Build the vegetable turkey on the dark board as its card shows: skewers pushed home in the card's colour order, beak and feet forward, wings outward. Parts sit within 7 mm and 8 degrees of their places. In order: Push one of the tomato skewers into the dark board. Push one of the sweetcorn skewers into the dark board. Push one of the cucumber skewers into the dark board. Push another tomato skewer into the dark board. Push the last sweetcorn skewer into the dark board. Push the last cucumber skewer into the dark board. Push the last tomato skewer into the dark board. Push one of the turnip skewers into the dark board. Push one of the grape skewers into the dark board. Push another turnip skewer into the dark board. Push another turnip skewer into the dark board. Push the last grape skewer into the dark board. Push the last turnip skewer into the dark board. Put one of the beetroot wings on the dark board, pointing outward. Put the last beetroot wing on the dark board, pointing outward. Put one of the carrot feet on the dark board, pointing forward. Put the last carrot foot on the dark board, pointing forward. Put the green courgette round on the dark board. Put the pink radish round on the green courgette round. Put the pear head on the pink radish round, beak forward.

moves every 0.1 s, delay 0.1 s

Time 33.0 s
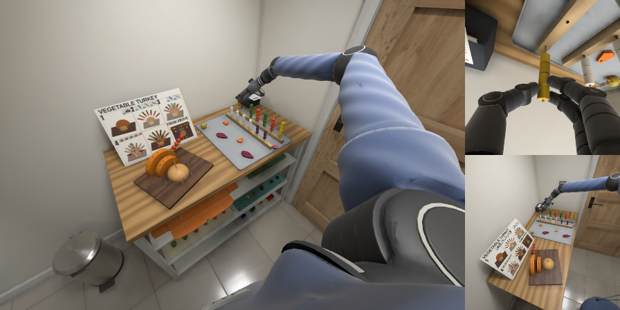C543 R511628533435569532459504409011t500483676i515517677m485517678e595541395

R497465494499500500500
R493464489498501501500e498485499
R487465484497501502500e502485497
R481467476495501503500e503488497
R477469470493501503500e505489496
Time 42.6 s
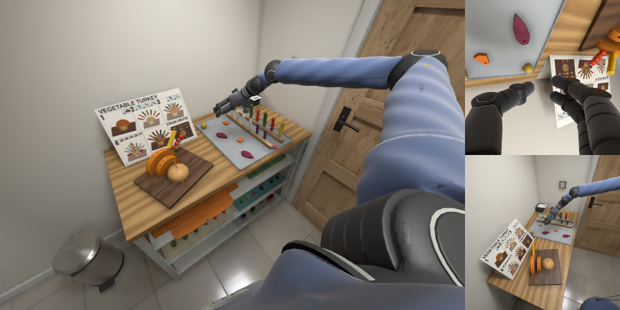C543 R484618467429567522445467424027t500474676i515524678m485524678e628540377

R542498528507502496500e510501492
R541498528507502496500e510500492
R541498528508502495500
R541498529508502495500
R541499528507502495500
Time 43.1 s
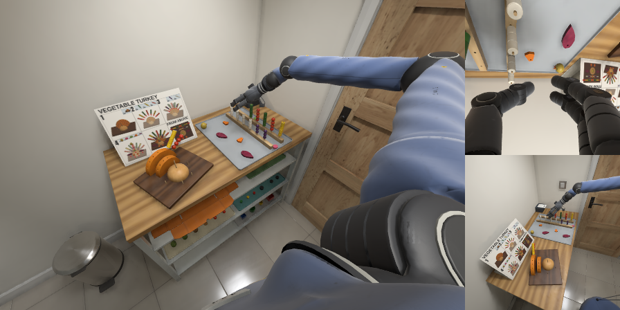C543 R508618483436569533440482422027t500474676i515524678m485524678e635540372

R541502528507502495500
R539504527507502496500e504502497
R535505524507502496500e501501499
R527505519506501497500
R516503512504501498500
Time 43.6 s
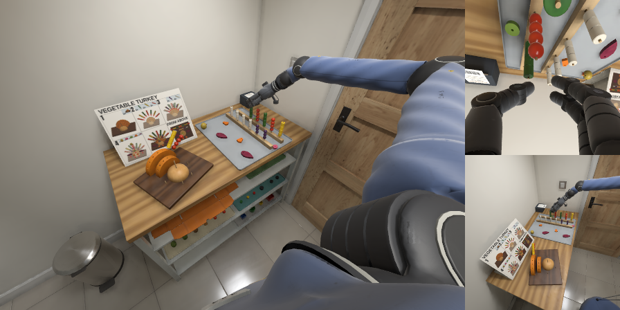C543 R530621500442569544437496422027t500474676i515524678m485524678e638542369

R508502505
hold
hold
hold
R499498499
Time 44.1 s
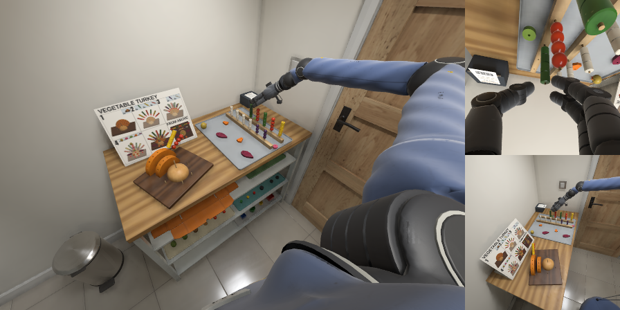C543 R535622503444568546437500423027t500474676i515524678m485524678e638542369

hold
hold
hold
R499497499
hold
hold
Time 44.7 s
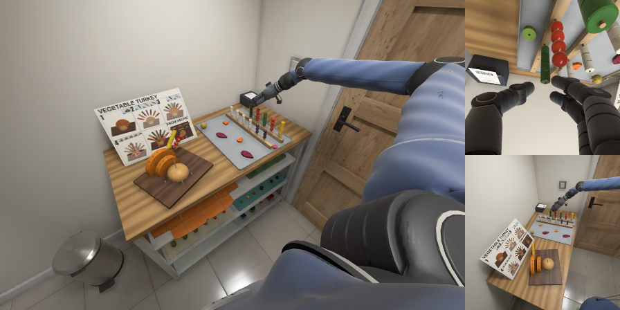C543 R534622504444568547436500423027t500474676i515524678m485524678e638542369

hold
R498501499501500499500
R497505500
R495510501501500499500
R493514502502500498500
R493514502
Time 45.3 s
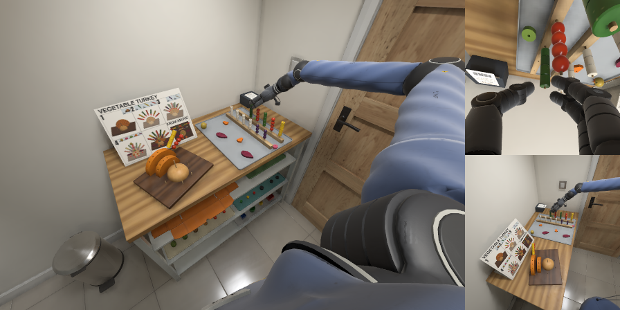C543 R533626505445569547437502423027t500474676i515524678m485524678e636543370

R494511502t500504500i500496500m500496500
R496507502i500495500m500495500
R497503501t500504500i500495500m500495500
R499501499t500504500i500495500m500495500
Rt500504500i500495500m500495500
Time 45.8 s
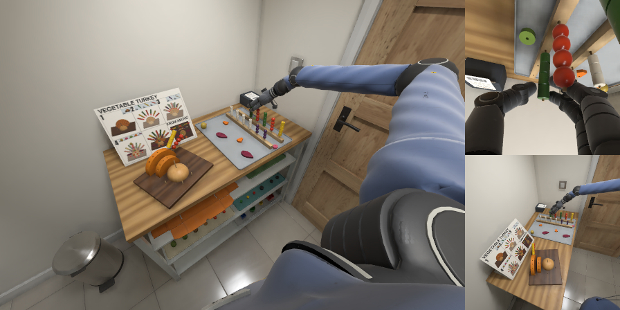C543 R530632506445569548437504423018t500479676i515519678m485520678e633544373

Rt500504500i500495500m500495500
Rt500501500i500499500m500499500
Rt500509496i500494497m500493497
Rt500518492i500487494m500487494
Rt500523489i500482492m500482492
hold
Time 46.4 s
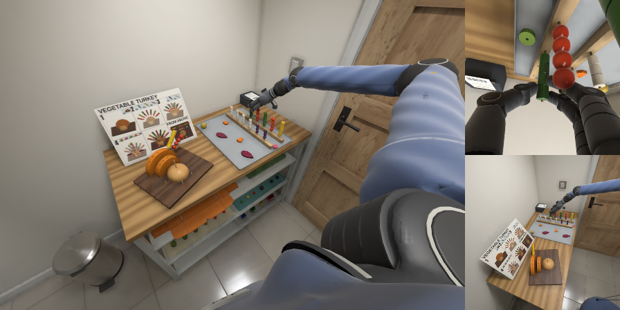C543 R531632506445569548437504423011t500482676i515516678m485516678e633544373

R499496498m500482493
R499495498
R499492499
R499489499
R499481498e500495500
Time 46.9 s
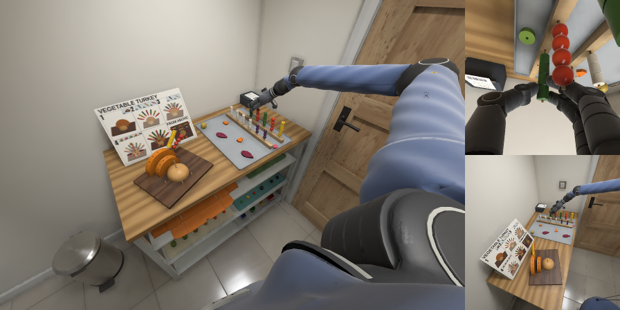C543 R530631506445569548437504423010t500483676i515515677m485516678e633544373

R499472497e499491500
R498466497
R498466494
R497467486
R495471476498499501500
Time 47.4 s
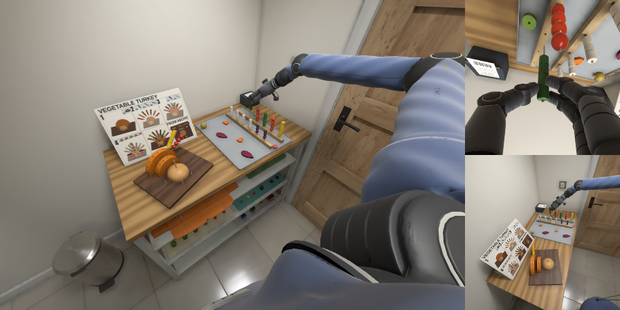C543 R530616505445568548436504423009t500483675i515514677m485516678e636540371

R493473466497499502500
R490478458497499502500
R484483457497499502500e511500489
R476489459496498502500
R467493463496498502500
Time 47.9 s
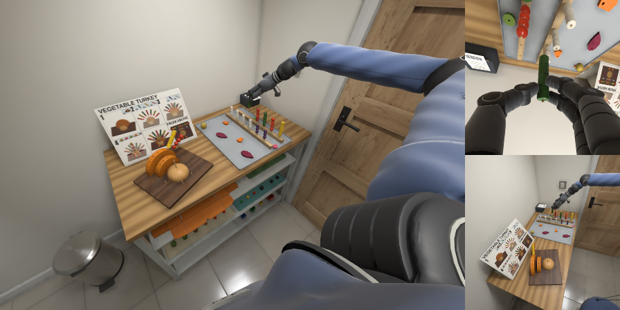C543 R525604487443569545437499422009t500483675i515514677m485516678e644540363

R462497465496499502500
R459498465496498502500
R460499465496498502500e493495507
R460498466497499502500e491493508
R460497466497499502500e490495509
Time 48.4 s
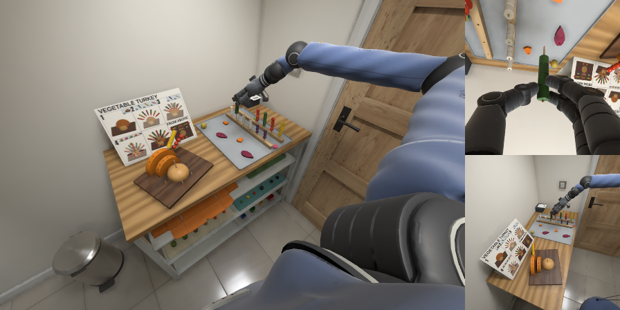C543 R505603467440570539439491421009t500483675i515514677m485516678e642539365

R460499466496498502500e488498511
R460499466496498503500e487496511
R459499466496498503500i500485494m500481492e485495512
R460498466497499502500e485495512
R460497466497499502500e483495513
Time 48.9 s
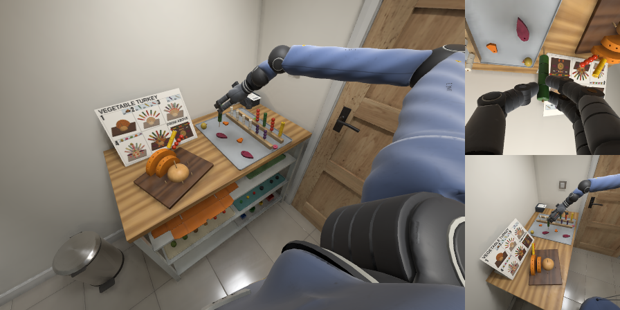C543 R483604449436569533441484421009t500483675i515514677m485516678e634535371

R460498466497498502500e480494514
R460499467497498503500e479495514
R460499467496499503500e477497515
R459498468496499502500e475495516
R457498472497498502500e471494517
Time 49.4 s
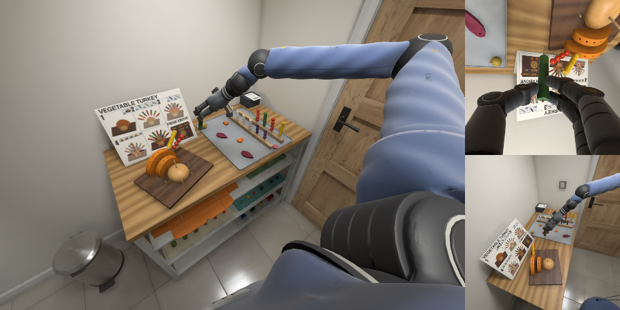C543 R460604431433569528443476421009t500483675i515514677m485516678e622531380

R454499478497498502500e468494518
R453499483497499503500e465496518
R452499487497499503500e462498518
R454501490497499502500e462500517
R463505492498499502500e468502513
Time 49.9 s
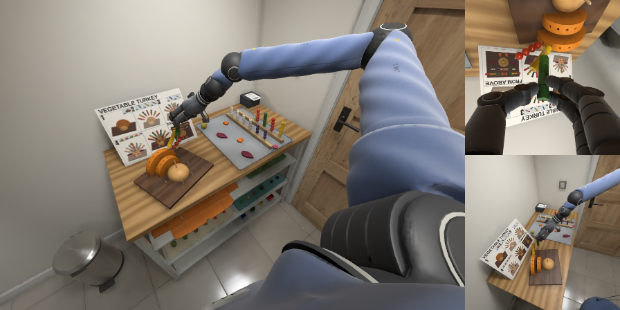C543 R435604420429567522446469422009t500483675i515514677m485516678e602527391

R473507492e477504509
R485507494500500501500e487507506
R494507495
hold
hold
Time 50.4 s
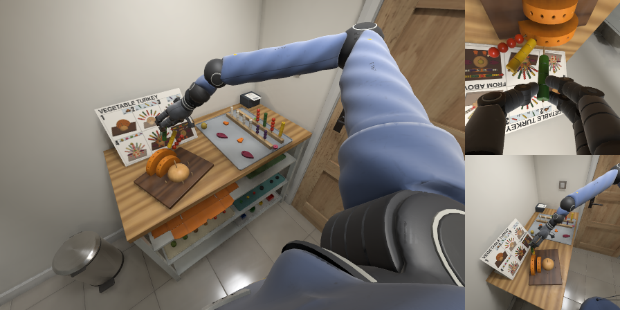C543 R422608417428567520447466422009t500483675i515514677m485516678e590528395

hold
R499499498
hold
hold
hold
R501499498
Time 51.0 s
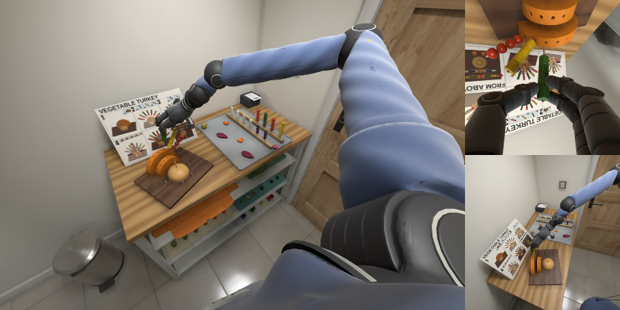C543 R422609417428567520447466422009t500483675i515514677m485516678e590528396

hold
hold
hold
R498499499499500500500
R497501499498499500500
R497502498498499500500
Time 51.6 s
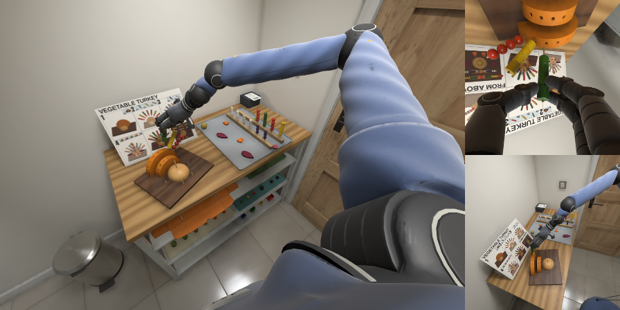C543 R422609417428567519447466422009t500483675i515514677m485516678e590528396

R496502498498499500500
R496502499498500499500i500486495m500480491
R497502499
R497502499500500500500
R497502499
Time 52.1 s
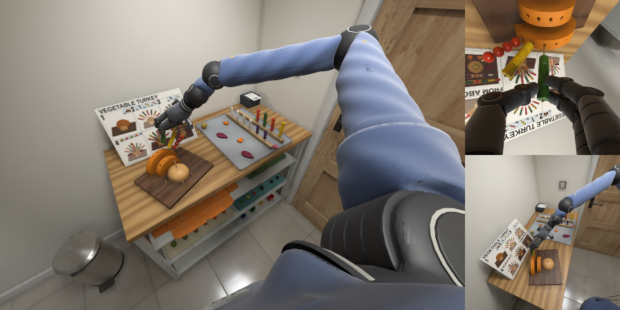C543 R420611417428568516448464423009t500483675i515514677m485516678e588529396

R497502498
R498503497
R499503496
R499503496
R499503497
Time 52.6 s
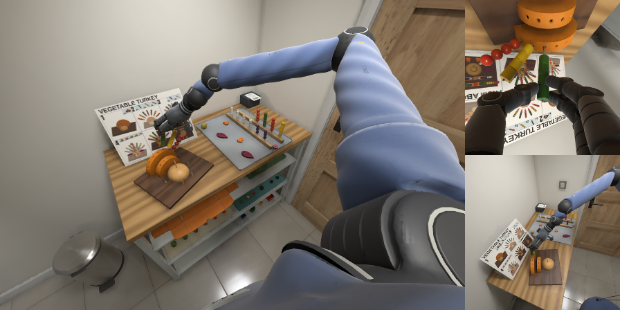C543 R419613416428568516448463423009t500483675i515514677m485516678e587530397

R499504497
R499504497
R499503497
R498503497
R498503497
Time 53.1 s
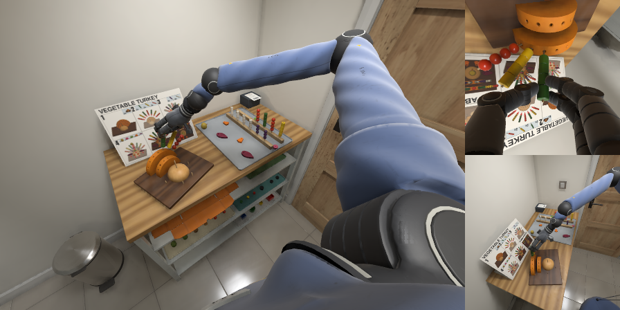C543 R419616415428568516448463423009t500483675i515514677m485516678e586532397

R499503497
R499503497e501501500
R498503497
R500498498
R500498499
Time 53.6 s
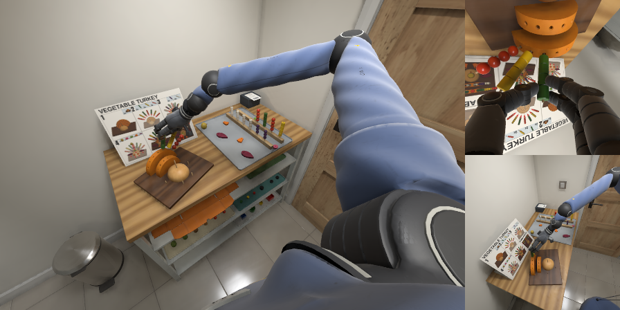C543 R418617415428568516448463423009t500483675i515514677m485516678e585532398

hold
hold
hold
hold
Rt500515494i500490496m500485494
Rt500504498i500497499m500496498
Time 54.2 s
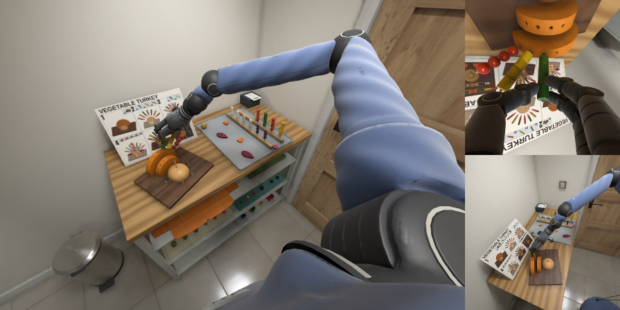C543 R418617415428568516448463423009t500483675i515514677m485516678e586532398

Rt500499500i500501500m500501500
Rt500498500i500502500m500502500
Rt500497500i500504500m500503500
Rt500496500i500506500m500505500
Rt500494500i500509500m500506499
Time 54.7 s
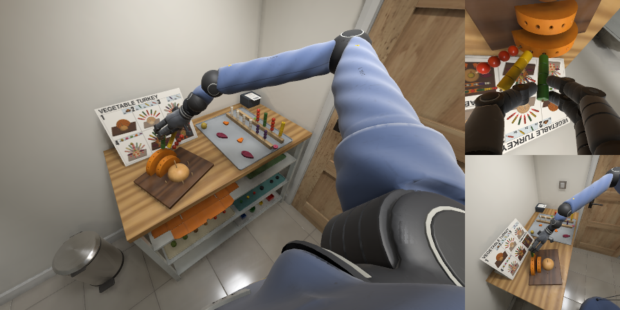C543 R418617415428568516448463423016t500479676i515517677m485520678e586532397

Ri500506501m500504500
Rt500498501
hold
R500498498i500501500
R503495498
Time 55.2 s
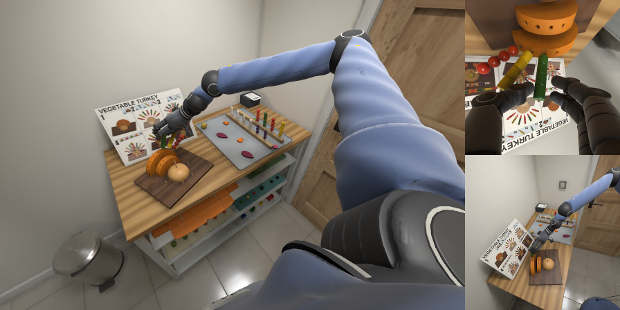C543 R418617415428568516448463423027t500474677i515524678m485524678e586532397

R508492497
R515487498
R522485501t500499500i500501500m500501500
R529487506501500499500
R534490514502501499500
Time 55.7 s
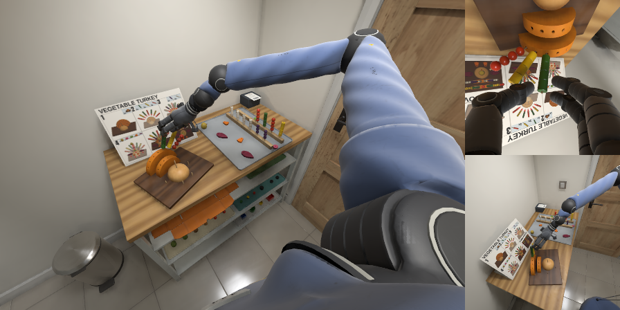C543 R427612415428568517448464423028t500474677i515525678m485525678e593531395

R538494521503501498500t500499500e534503486
R541497524503501498500e533504485
R542498525503501498500e533505484
R542499526504501498500e533506483
R542499526504501498500e531507483
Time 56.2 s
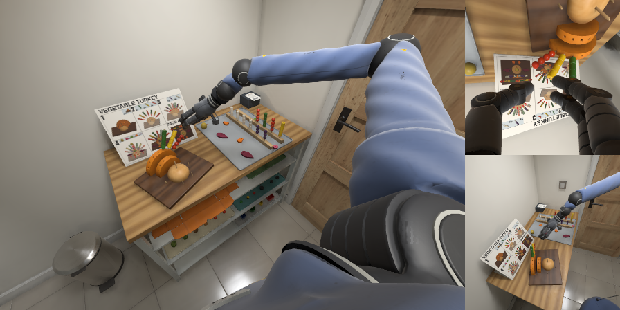C543 R449611428431569522446470422030t500473677i515525678m485525678e612532387

R542499526503501498500e529507483
R541498526503501498500e528507483
R541498526504501498500e526507483
R542499526504502498500
R542499525504502498500
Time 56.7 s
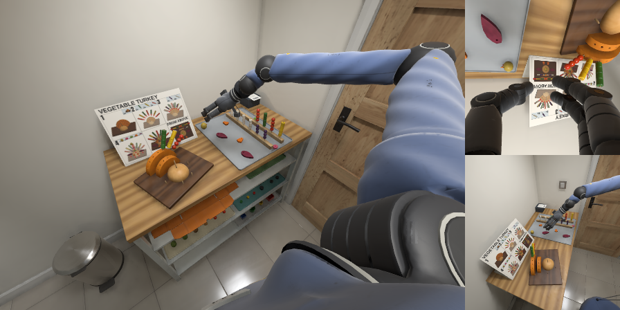C543 R473610444433569528443477421030t500473677i515525678m485525678e628535377

R542498526504501498500
R542499526503501498500e519506485
R542499526503502497500e517504486
R542498525504502497500e516505486
R541498525504501498500
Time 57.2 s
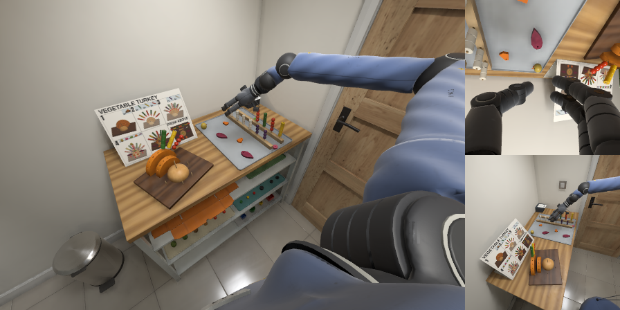C543 R497611460437570534441484421030t500473677i515525678m485525678e639539368

R542498526504501498500
R542499526504502498500
R542499526503502498500
R541502525503501498500
R540507525504501498500e508503492
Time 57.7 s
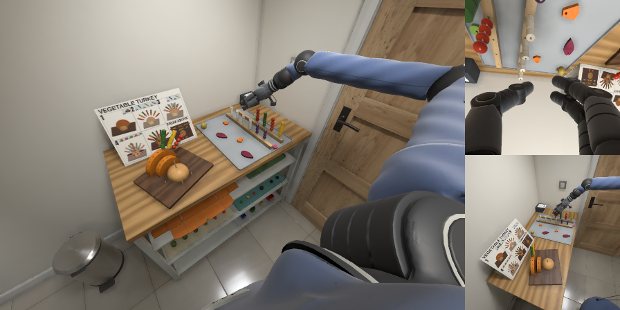C543 R521611475439569539439491421030t500473677i515525678m485525678e646543361

R538513524504502498500
R536517522504502498500
R532520519504502498500
R526519515
R516513510502501499500
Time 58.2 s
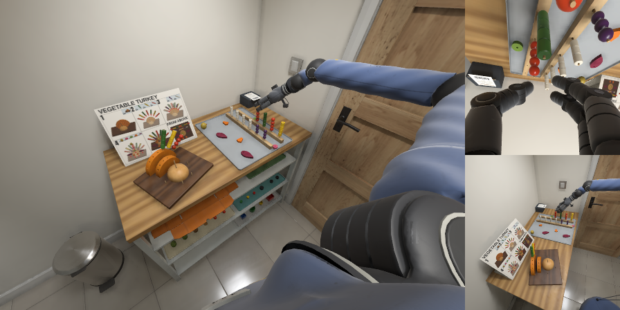C543 R541621488442568545437498422030t500473677i515525678m485525678e650546357

R508507505
R502501501
R500499499
hold
hold
R498503500501500499500
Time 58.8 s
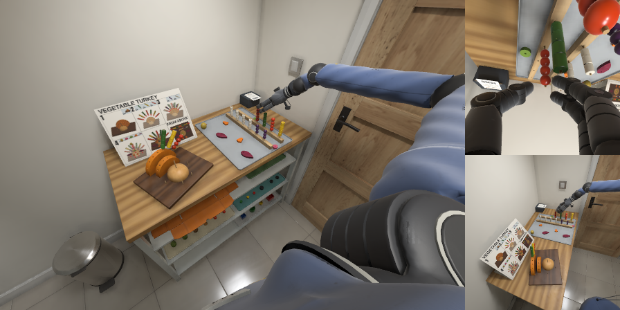C543 R544624491443568546436499423030t500473677i515525678m485525678e650547358

R495508501502500498500
R492514502503500498500
R491516503503500498500t500505500i500496500m500495500
R493512503t500506500i500495500
R496507501t500506500i500495500m500495500e494497506
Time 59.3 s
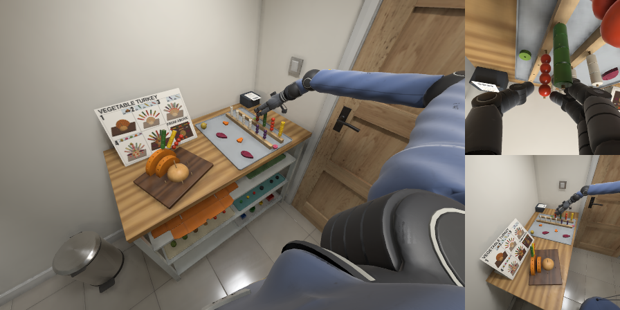C543 R541631493445568549437504423025t500476677i515524678m485523678e647548360

R498502500t500506500i500495500m500495500
Rt500506500i500495500m500495500
Rt500501500i500495500m500494500
Rt500509496i500494497m500493497
Rt500518491i500487494m500487494
Rt500525487i500483492m500483492
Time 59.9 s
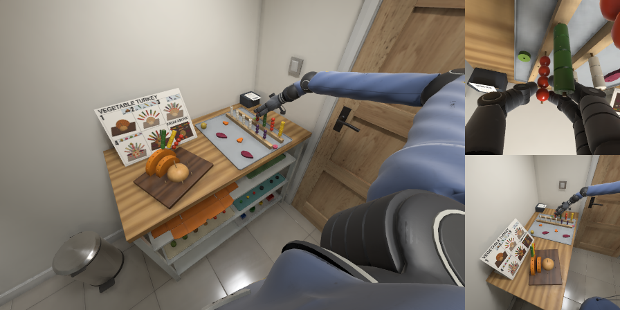C543 R540633494445568549437504423015t500480677i515518678m485517679e646547362

Rt500523489
R500497498i500482493
R500496498
R500495499m500482493
R499493499
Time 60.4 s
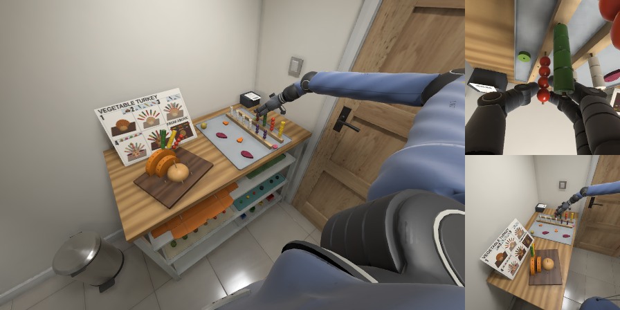C543 R540633493445568549437504423012t500483676i515518677m485517678e646547361

R499489498
R499480498
R499472498
R497468496
R494468494
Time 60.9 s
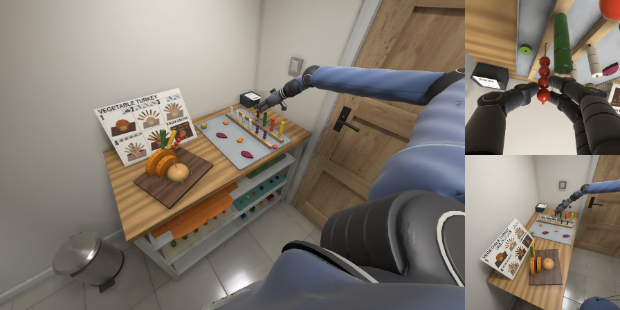C543 R540625493445568549436504423012t500483676i515518677m485517678e647546360

R487473489501499498500
R480480483502497496500
R470487476503496495500
R464494469503495494500e495493505
R460497466503494493500e492492508
